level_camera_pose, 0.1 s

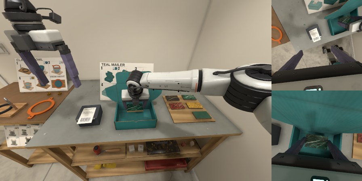R -5 418 409, -2 93 37, 100 -1 7, 99. L -285 180 304, 0 100 0, 99 0 -13, 128. Base. Head 8 36. Camera 513, 0 59 81, 100 0 0
R499605352498593537600499507099 L429545326500600500599500487128 B500500500 E500500

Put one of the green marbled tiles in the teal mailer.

R499615352498593537600499507088
